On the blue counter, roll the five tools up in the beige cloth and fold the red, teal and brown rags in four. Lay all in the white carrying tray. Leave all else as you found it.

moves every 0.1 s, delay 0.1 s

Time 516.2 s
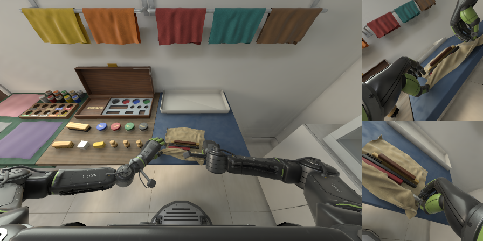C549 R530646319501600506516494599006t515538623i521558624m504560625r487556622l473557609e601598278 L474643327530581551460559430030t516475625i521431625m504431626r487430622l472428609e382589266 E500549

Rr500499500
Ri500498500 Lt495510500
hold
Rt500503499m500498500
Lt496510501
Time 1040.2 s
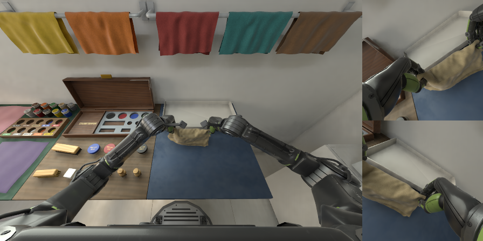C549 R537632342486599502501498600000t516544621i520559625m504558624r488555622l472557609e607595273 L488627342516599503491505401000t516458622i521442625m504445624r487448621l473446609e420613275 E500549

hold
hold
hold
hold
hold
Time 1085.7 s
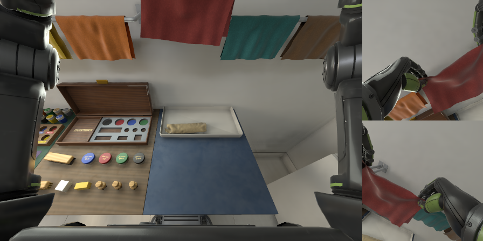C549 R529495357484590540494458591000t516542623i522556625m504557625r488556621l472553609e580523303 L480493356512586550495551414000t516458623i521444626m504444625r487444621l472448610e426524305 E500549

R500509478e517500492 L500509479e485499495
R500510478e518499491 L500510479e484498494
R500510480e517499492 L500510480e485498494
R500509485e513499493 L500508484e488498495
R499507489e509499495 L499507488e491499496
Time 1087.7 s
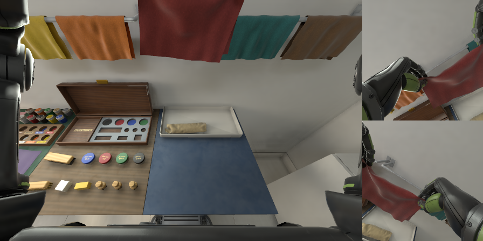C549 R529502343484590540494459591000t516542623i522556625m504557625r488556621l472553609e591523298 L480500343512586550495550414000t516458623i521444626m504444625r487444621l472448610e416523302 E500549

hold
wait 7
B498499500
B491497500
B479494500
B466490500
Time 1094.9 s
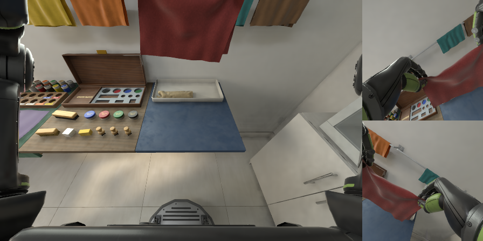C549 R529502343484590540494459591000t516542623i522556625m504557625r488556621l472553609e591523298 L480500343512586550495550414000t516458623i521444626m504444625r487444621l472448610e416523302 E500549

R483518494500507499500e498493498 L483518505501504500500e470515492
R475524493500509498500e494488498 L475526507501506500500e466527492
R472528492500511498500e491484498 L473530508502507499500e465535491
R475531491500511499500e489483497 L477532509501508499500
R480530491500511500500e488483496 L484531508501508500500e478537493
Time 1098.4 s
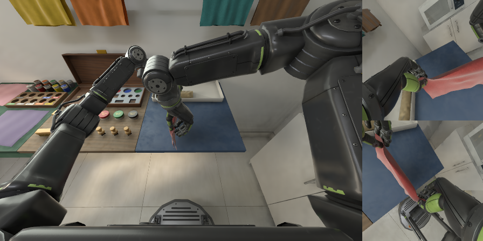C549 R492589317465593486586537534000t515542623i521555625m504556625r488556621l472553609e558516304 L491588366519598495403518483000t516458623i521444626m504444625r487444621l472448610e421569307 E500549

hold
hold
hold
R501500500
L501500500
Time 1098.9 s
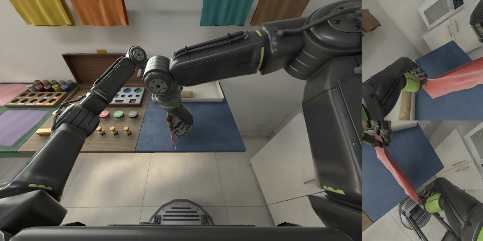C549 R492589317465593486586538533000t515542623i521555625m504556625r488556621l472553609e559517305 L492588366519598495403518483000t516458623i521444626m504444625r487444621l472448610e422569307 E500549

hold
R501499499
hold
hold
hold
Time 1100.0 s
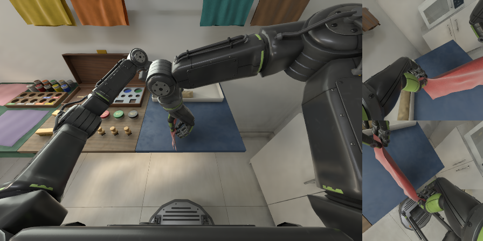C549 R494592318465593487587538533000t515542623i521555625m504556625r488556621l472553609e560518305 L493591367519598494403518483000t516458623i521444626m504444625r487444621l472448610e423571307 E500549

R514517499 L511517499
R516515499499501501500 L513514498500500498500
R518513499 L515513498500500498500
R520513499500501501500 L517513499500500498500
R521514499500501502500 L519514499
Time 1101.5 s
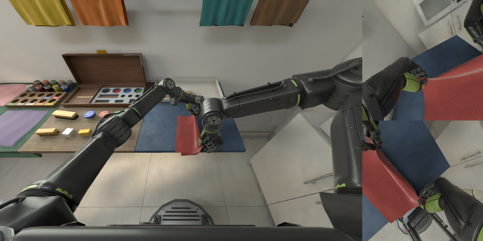C549 R523621318455588485584547527000t515542623i521555625m504556625r488556621l472553609e590535302 L520619367524597492404523483000t516458623i521444626m504444625r487444621l472448610e444582307 E500549

R517512499500501501500 L517512498
R515511499500501501500 L515511499e517496500
R513509499 L513509499501499501500e514494501
R511506499500500501500 L510506499e512494501
R508504500 L507505498e510496501
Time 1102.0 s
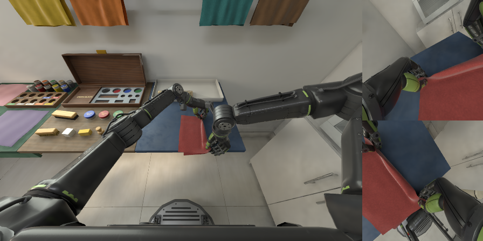C549 R532627318453587486583549526000t515542623i521555625m504556625r488556621l472553609e598539298 L529626367523597493404521483000t516458623i521444626m504444625r487444621l472448610e452581307 E500549

R504503499 L504503498
hold
hold
hold
hold
hold
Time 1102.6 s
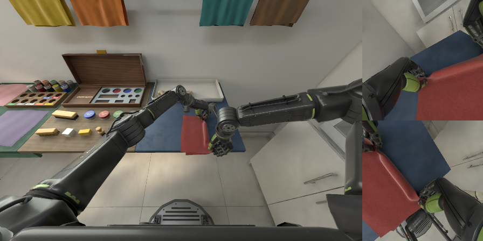C549 R534629318452587486583550526000t515542623i521555625m504556625r488556621l472553609e600540297 L531628367522597493404521483000t516458623i521444626m504444625r487444621l472448610e455580307 E500549

R498499500
hold
R498498499
L499499499
R499499499
hold
R503499499
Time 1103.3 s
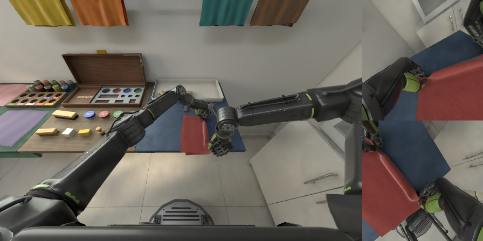C549 R534629318452587486583550526000t515542623i521555625m504556625r488556621l472553609e600540297 L531628367522597493404521483000t516458623i521444626m504444625r487444621l472448610e455580307 E500549

R506499499
R506499499
R505499499
hold
R500498499t501509497
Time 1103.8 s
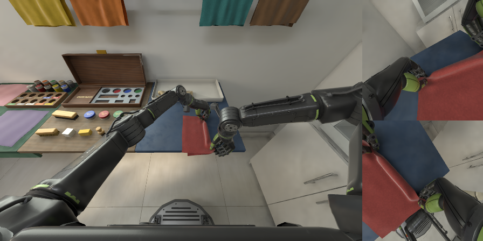C549 R537629318452587486583550526000t515542623i521555625m504556625r488556621l472553609e602540296 L531628367522597493404521483000t516458623i521444626m504444625r487444621l472448610e455580307 E500549

Rt501507498i499495498r500501500 Lt500493497i499507497l500499500
R498498499t501506498m500498499 L500499499t500502500i500501499m500499500r500498501l500495500
R497497499t501503499i500497499m500499499r500501501l500502500 L502499499t499507501i500497499m500497500r500497501l500492500
R497497498t500495501i500503500m500503500r500504501l500506500 L503498499t499511502i500494500m500494501r500494501l500492500e506493503
R497497498t500490501i500507500m500506500r500507501l500510500 L503497499t499512501i500492500m500494500r500494500l499491500
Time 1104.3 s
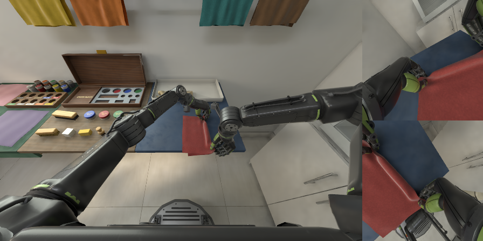C549 R537628318452587486583550526000t515542623i521555625m504556625r488557621l472553609e602540296 L532628367522597493404521482002t516460623i521443625m504443625r487442622l472443610e456580307 E500549

R496497498t500490501i500507500l500507500 L503498500t500513501m500495500r500494500l500493500
R496497498t500491500i500507500m500506500r500506500l501508500 L503498499t500513500i500495500m500495500r500495500l500493500
R498497499t500494500i500505500m500505500r500504500l501507500 L502498499t500513500i500495500m500494500r500495500l500494500
R502496499 L501496500t500511500r500496500e505492502
R506495499t500497500i500503500m500503500r500502500l500504500 L501493500t500510500i500496500m500496500r500496500l500496500e503491503
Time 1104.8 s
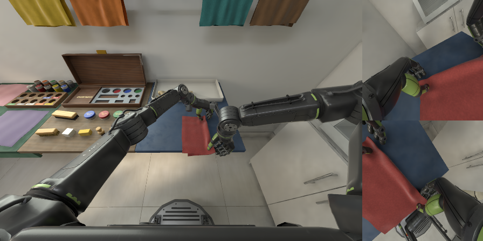C549 R535627317452587486583550526020t515529624i521564625m504565625r488565622l473566609e601540296 L534627367522597493404521483027t515475624i521433625m504434625r487433622l472431610e458577307 E500549

R510493499e508494492 L501490499e500492503
R511492498t500497500i500502500m500502500r500503500l500502500 L500487498t500498501i500498500m500498500r500498500l500498500e495493503
R509489498500498498500 L496484498501498499500t500494501e484494504
R507486498501495497500t500497500i500503500m500502500r500503500l500503500 L493483497501495498500t500497500r500499500l500498500e473497504
R504481498503491495500i500502500m500502500 L489480496502491496500t500497500i500499500m500499500r500499500e462497504
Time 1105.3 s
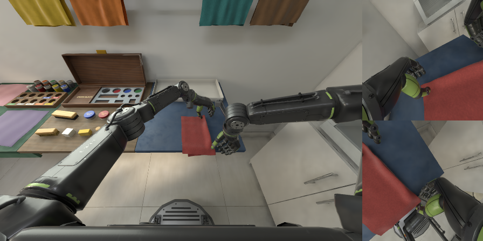C549 R540624317453587485583549527028t515525624i521568625m504568625r488569622l473570609e605537292 L534622367523597494404521482037t515481624i521429625m504429625r487429622l472427610e454573309 E500549

R504479497504489493500t500497500i500503500m500503500r500502500l500503500 L487479495502488495500t500499500r500499500
R503478496504487491500 L485477493502487494500
R503480496504487491500i500502500m500502500r500502500l500502500 L486478492502487493500
R503482496503488493500 L488481493502489494500
R502486497502491494500 L491485494501491496500
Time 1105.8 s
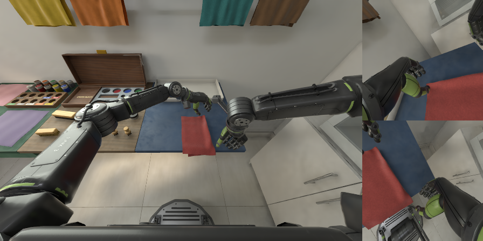C549 R544613316468593483581536547035t514522624i521572625m504572625r488572622l473574609e605529290 L528611365532595503412530463036t515479624i521428625m504428625r487428622l472426610e432570310 E500549

R501492498501495497500 L495491497500495497500
hold
hold
hold
L499499498
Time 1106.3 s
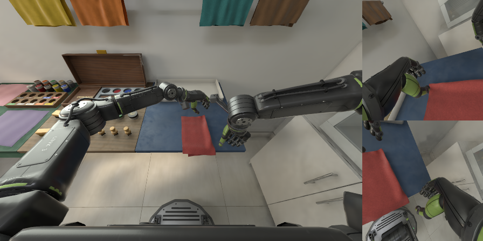C549 R545610315474595482578531554035t514522624i521572625m504572625r488573622l473575609e604527290 L526607364535593507417535456036t515479624i521428625m504428625r487428622l472426610e426567309 E500549

hold
hold
Re497496502 Le501496500
R499500499e497495504 Le502495500
Re497495505 L499499499e503495499
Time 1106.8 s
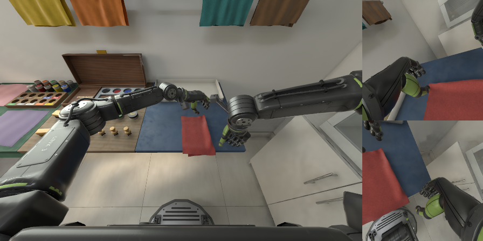C549 R545611315474595482578532554035t514522624i521572625m504572625r488573622l473575609e604527290 L526608364535593507417534456036t515479624i521428625m504428625r487428622l472426610e426567309 E500549

Re497495505 Le503496499
Re497493506 Le503495499
Re496492507 Le504494498
Re496491507 Le504493498
Re496492507 Le505493498
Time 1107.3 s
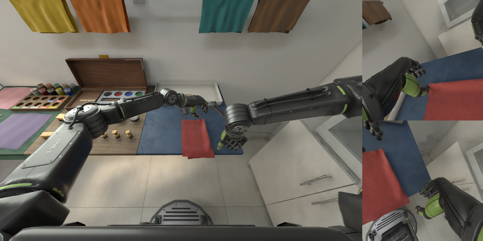C549 R545619315474595482578532554035t514522624i521572625m504572625r488573622l473575609e603531293 L526616364535593507417535456036t515479624i521428625m504428625r487428622l472426610e427572308 E500549

Re496492507 Le505493497
R499499500e495492507 Le505493497
Re496493506 L499499498e505494497
Re496494505 Le505494497
R500498499e497494504 Le505495497
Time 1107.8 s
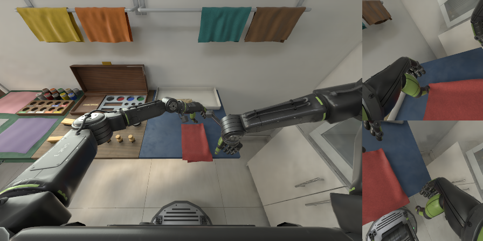C549 R545630315474595482578532554035t514522624i521572625m504572625r488573622l473575609e601537296 L526627364535593507417534456036t515479624i521428625m504428625r487428622l472426610e429578307 E500549

Re497495503 L500498498e504497498
R499498498e498497503 Le503498498
hold
hold
hold
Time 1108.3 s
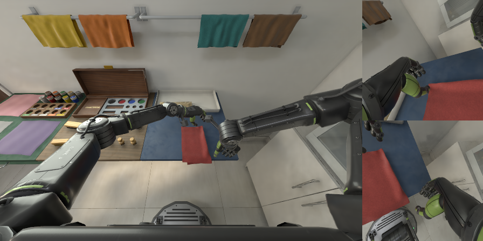C549 R545635315474595482578531554035t514522624i521572625m504572625r488573622l473575609e600541297 L526632364535593507417535456036t515479624i521428625m504428625r487428622l472426610e430582305 E500549

hold
R499499500504497497500t501499500e499505502 L494498494502498501500t500501500i500499500m500499500r500499500l500499500
R499499501507495495500i500501500m500501500r500501500l500501500e498511503 L489498489503496501500i500498500m500498500r500498500l500498500
R499499501509493493500e497515504 L485497486503495500500
R499500501509492492500t500498500i500501500m500501500r500501500l500501500e495515505 L484497484503495500500t500502500i500498500m500498500r500498500l500498500
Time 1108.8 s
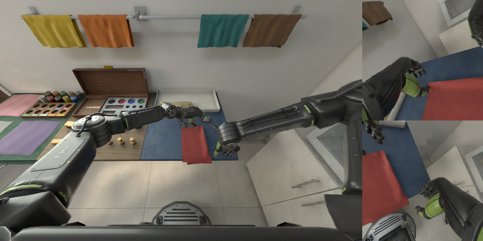C549 R545635315478597486577526559036t515521624i521572625m504572625r488573622l473575609e599543298 L524632362534593510418535454037t515479624i521427625m504427625r487427622l472425610e426579306 E500549

R499501501510492491500i500501500e493517506 L483498482503494501500
R500501502511492490500i500501500m500501500r500501500l500501500e493520506 L483499481504494501500t500502500i500498500m500498500r500498500
R501501502512492490500t500499501e492520505 L482497482505493500500l500499500
R501501502512491490500t500499501i500501500m500502500r500502500l500502500e494520504 L481498482505493501500t500502500m500498500r500498500l500498500
R501502502512490491500m500501500r500501500l500501500e494521502 L481499481505493501500i500499500
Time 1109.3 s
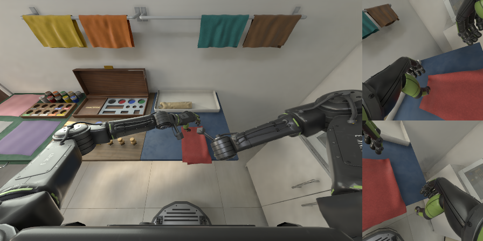C549 R546636317497600503569500573040t515519624i521574625m504574625r488574622l473576609e596552301 L515632354532593521424538448042t515481624i521425625m504425625r487424622l473423610e413585298 E500549

R501502503512490491500t500499500i500502500m500501500r500501500l500502500e493519502 L483497481505493501500t500502500i500498500r500498500l500498500
R502503502511490491500i500501500m500501500l500501500 L484499482504492501500
R502502501511490492500t500498500i500502500m500502500r500502500l500501500e495514501 L485499482504492500500t500502500i500498500m500498500r500498500l500498500
R503502500511489493500i500501500m500501500e502515497 L487499482504493501500
R503502499510489494500i500501500m500501500l500502500e505516494 L490499482504494501500t500502500i500498500m501498500r500498500l500498500
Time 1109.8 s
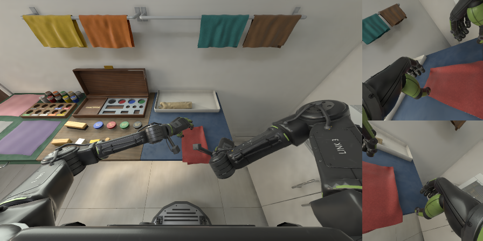C549 R548638320511596525552473581043t515518625i521576625m504576625r488576622l472578609e593561302 L505631345527591532431541440046t515484624i521422625m503423625r487422622l473420610e405597285 E500549

R503502499509490495500t500499500i500501500m500501500e506513494 L494499483504494500500
R503502499508490496500t500498500i500502500m500502500r500502500l500502500e510511491 L496500484503494500500t500502500i500498500m500498500r500498500e499512487
R503502498507489497500e514509489 L499501485502495500500
R502502497506488498500t500498500i500502500m500502500r500502500l500502500e517507487 L501501485502495499500t500502500i500498500m500498500r500498500l500498500
R501502496505487499500e517505486 L502501484502494498500
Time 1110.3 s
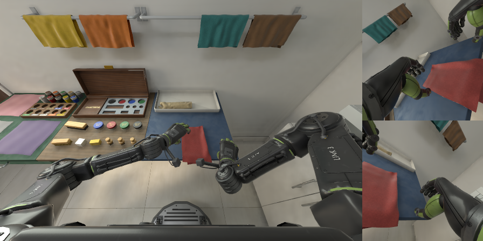C549 R549639321512590542531456584048t515516625i521578625m504578625r488579622l472581609e598569298 L502632337522589541438545436051t515486624i521420625m504420625r487419622l473418610e403604277 E500549

R499502495504486499500t500497500i500502500m500502500r500502500l500502500e517503486 L502502484502494498500t500503500i500498500m500498500r500498500l500498500
R498501496504486499500t500498500e516502485 L502503484502494498500
R498502496505486499500t500497500i500503500m500503500r500503500l500502500e517501485 L502504484502494498500t500503500i500498500m500498500r500498500l500498500
R497502496505485499500e517501483 L503504484502495497500
R496502496504485499500t500497500i500503500m500503500r500503500l500503500e517501482 L503505484502495497500t501502500i500498500m500498500r500498500l500498500
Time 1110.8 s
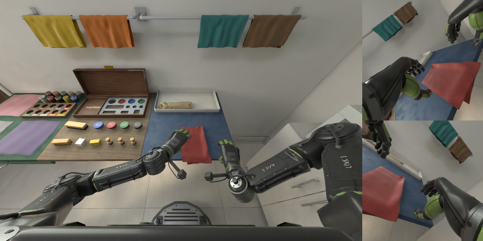C549 R549640319502586552508448585053t515513625i521581625m504581625r488581622l472583610e607570290 L503634329521586546447549431057t514489624i521417625m504417625r487417622l473415610e406613268 E500549

R496502496503485499500e516499482 L503506484502495496500
R495503495503486499500t500497500i500502500m500502500r500503500l500502500e515500483 L503507484502495496500t500502500i500498500m500498500r501498500l500498500
R495503495503486499500r500502500e514501482 L503507486502495497500
R495502496504487499500t500498500i500502500m500502500r500502500l500502500e513501483 L503508487502496497500t500502500i500498500m500498500r500498500
R494502497504488500500e510502485 L503507488502497496500
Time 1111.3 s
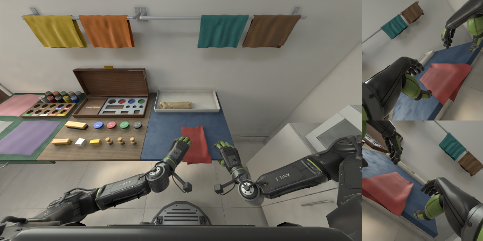C549 R546642318489582556483443581060t515509625i521584625m504584625r488585622l472587609e615571281 L505637321522583551458555428062t515492624i521415625m504415625r488414622l472411609e410620257 E500549

R494503497503489500500t500498500i500502500m500502500r500501500e508502487 L503508489502497497500m500498500l500499500
R494503497503491500500e506503490 L502509490502497497500t500501500m500499500r500499500
R494502497503493500500r500501500l501501500e504504492 L503508491502497497500
R495503496503495501500e502505495 L502508493502498498500
R495504497503496501500e500507496 L501509494502499499500
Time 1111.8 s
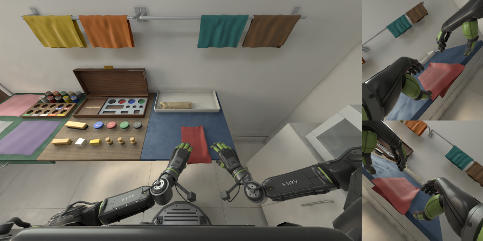C549 R543644316479579558468439572064t515507625i521586625m504586625r488587622l472589609e619572275 L506642316523580555465560428065t515493625i521414625m504413625r487413622l473411609e413624248 E500549

R495507497502497501500e498510497 L501512496502500499500
R495511497503499501500e496514499 L501514497503501499500
R495516497503500501500e493520498 L500518497503500500500
R495520497503501500500e493523495 L501520497503500500500
R496521497503500499500e493522494 L501520498503500500500
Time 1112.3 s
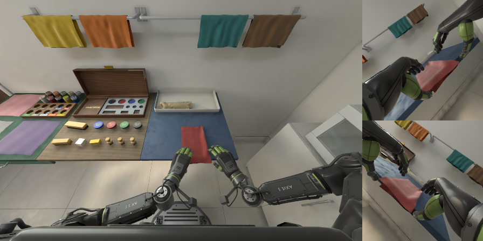C549 R540649315475575561467434568065t515507625i521586625m504587625r488587622l473588609e617579273 L507649315524577559467564431065t515493625i521414625m504413625r487412622l473411609e414625244 E500549

R498519497504500499500i500499500r500499500l499500500e493520494 L500519498504500500500t500499500i499501500r500501500l499500500
R499517498504500500500t501504500i500497500m500499500e493518494 L499516499504500500500m500501500l499498499
R499514499504501500500t500502500i500498500m500498500r500498500l500499500e494516495 L500512500504500500500t500500499m500501500r500503500l500501500
R498511500503500500500t500504500i500498500l500500499 L500510500505500500500t500495500i500503500m500502500
R498508499503500500500t500499500i499500500m501500500 L500507500504500500500t500499500i500501500m500501500
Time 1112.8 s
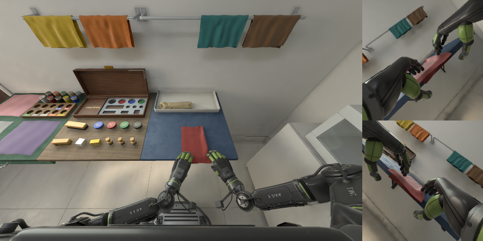C549 R540660315476571566467430563061t515509625i521584625m504586625r488586622l473586610e613590270 L508659315524572565467569435064t515493624i521414625m504414625r487414622l473413610e417626241 E500549

R499504500t500500499i499500500m500499500l499502499 L499503500502500500500t500499500m500502500l499498499
Rt500499500i500501500l499504499 Lm500501500l499497499
Rl499504499
hold
Rl499503499 Li501501500
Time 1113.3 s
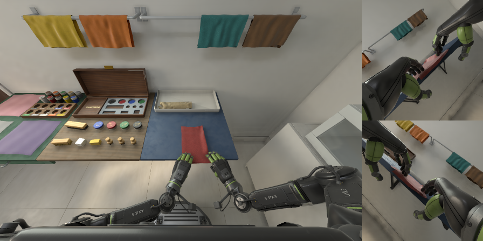C549 R539662315476569568467428561061t515509625i521585625m504584625r488585622l473585610e612592270 L508661315524570567467571438061t515491624i521415625m504415625r487415622l473417611e418626241 E500549

hold
hold
L498500500
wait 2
Li499501500
hold
Rt500502500i500498500r500494500l500497499 L500499500501500500500t500496500i499502500m500501500r500506500l499502498
R499499500501500500500t501507500i500496500m500498500 Lt500491500i500505500m500502500
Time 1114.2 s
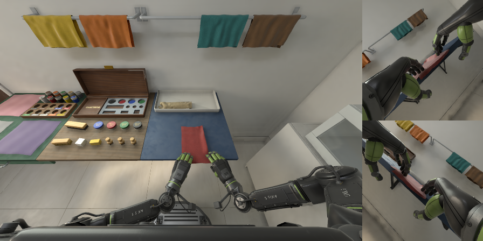C549 R539662315476569568467428561061t515509625i521585625m504584625r488585622l473584611e612592270 L508661315524570568467571438061t515491624i521415625m504415625r487416622l473417611e418626241 E500549

R499498501502500500500t500504500i500495500m500495500r500496500l500502498 L501498500502500500500t500498500i500501500m500501500l499501498
R498498501502500500500t500500499i500499500m500499500r500497500l499499499 L502498501502500500500t500495500i500504500m500503500r500503500l500501499
R498498501502500500500t500504499i500497500m500498500r500496500l499496500 L502498501502500500500i500505500m500505500l500502500
R498497501503500500500t500504500i500495500m500495500r500497500l500496500 L502497501503500500500t500497500m500505500
R498497501t500505500m500495500r500496500l500496500 L502497500t500496500i500505500m500505500r500504500l500505500
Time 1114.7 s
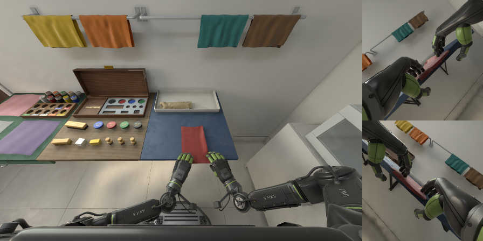C549 R539661316476567570467426559051t515515624i521580625m504581625r488577622l472579609e611593271 L509660316523567570466573441048t515483624i521420625m504420625r487422622l473420609e419627242 E500549

R498497500502500500500t500504500i500495500m500495500l500497500 L502497500502500499500i500505500m500505500l500504500
R498497500502500500500t500504500i500495500m500495500r500495500l500496500 L501497501t500497500i500505500m500505500r500506500l500505500
R498497501t500504500i500495500m500495500l500496500 L501497501501500500500t500497500i500505500m500505500
R498497501t500503500i500495500m500495500r500495500l500496500 L501497501t500497500i500505500m500505500r500505500l500505500
R498497501t500504500i500495500m500495500l500496500 Lt500496500i500505500m500505500
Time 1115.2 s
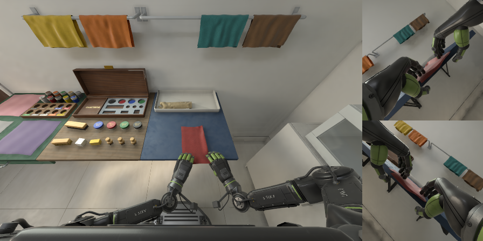C549 R538660316476565572467425557036t515521624i521572625m504572625r488571622l472573609e611594271 L510659317524565572467575443036t515479624i521428625m504428625r487429622l473426609e420627242 E500549

R498497500i500495500m500495500r500496500l500495500 L500497500t500496500i500505500m500505500r500504500l500505500
R498497500t500504500i500496500m500496500 L500497501t500496500i500505500m500504500l500503500
R499497501t500504500i500495500m500495500r500496500l500496500 L500497501t500496500i500505500m500505500r500504500l500504500
R499497501t499504500m500497500 Lt500496500i500504500m500503500
R498497500499500499500t499504500i500495500m500496500r500496500l500496500 L500497500499500500500t500496500i500505500m500504500r500504500l500504500
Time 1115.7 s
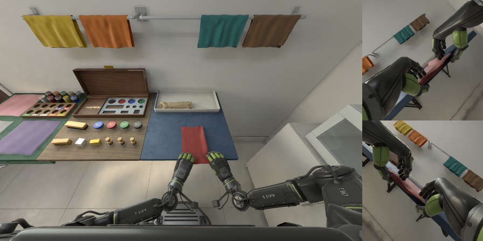C549 R538659317476565572467425557024t516526624i521565626m504565625r488565622l472567609e611593271 L510658317524565572467575443024t515473624i521434626m504435626r488435622l473433609e420627243 E500549

R498497500t500504500 L500497501t500496500
R499497501498500500500t500504500i500495500m500496500r500496500l501496500 L500497501498500500500t499496500i500506500m500505500r500504500l500504500
R499497501496500500500t500504500 L500497501496500500500t499496500m500503500
R498496500495500500500t500501500i500497499m500499500r500493500l500494500 L500497500495500500500t500496500i500505500m500504500r500504500l500504500
R498496500494500500500t500507498i500495498m500498499r500493500l500494500 L500497500494500500500t500496500
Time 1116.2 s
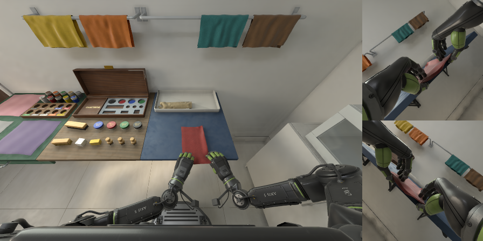C549 R537658317476568569466428560014t515531625i521561626m504560625r488560622l473562609e612591271 L511657318524569569467572439012t515467624i521440626m504441626r488440622l473438609e420627243 E500549

R498496500496500500500t500507498i500495498m500498499l500495500 L500497500t500496500i500508499m500506500r500506500l500504500
R499497500498500500500i500496499 L500496499498500500500t500496500i500508499m500506499r500506500l500504500
R499496499t500504499 Lt500495500i500508499m500506499r500506499l500504500
R499496499 L499497499t500495500i500508499m500506500r500506499l500504500
R499497499 L499497499t500493500i500503499m500506500r500506500l500505500
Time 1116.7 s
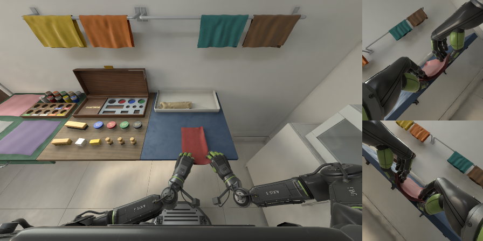C549 R537657317476572565467431564006t516536623i521555624m504558624r488554622l472556609e613589271 L511655318524572565467569436002t515463625i521446627m504447626r487448622l473444609e420627243 E500549

R499497499m500499500l500499500 L499498499t500492499m500506499l500505500
Rt500502500r500499500 Lt500492498i500505498m500503498l500505500
R499498500 L499498499t501486495i500508497m500505497
R499498500i500499500 Lt501481493i499511496m501506496
Rm500499500l500499500 Lt501479493m501506497
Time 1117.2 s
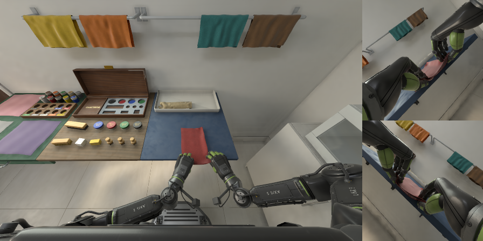C549 R537656317476572565467431564004t516537623i521555624m504557624r488553622l472555609e614589271 L511654317524572565467569436000t515463626i522450625m503450626r487453622l473451609e420627242 E500549

Rt500502499r500499500
Rt500503499i500499500
Li499511496
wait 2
Lt501480493
hold
R499496502498500500500 L499497502498500500500m500506497
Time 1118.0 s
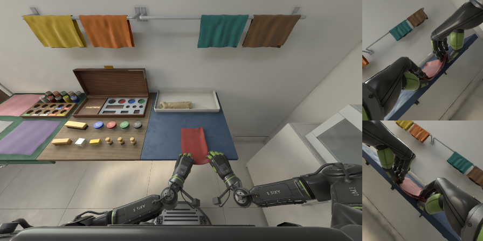C549 R537656317476572565467431564003t516537623i521554624m504556624r488552622l472554609e614589271 L511654317524572565467569436000t516462626i522450626m504449626r487453622l473451609e420627242 E500549

R499493504496500500500 L499493504496500500500
R499490507495500500500t500504499i500499500m500499500 L498490507495500500500
R499488509494500500500l500499500 L498488508493500500500
R499487510492500499500i500499500r500499500e505483505 L498487509492500500500
R500488509492500499500e505482506 L498487509492500500500
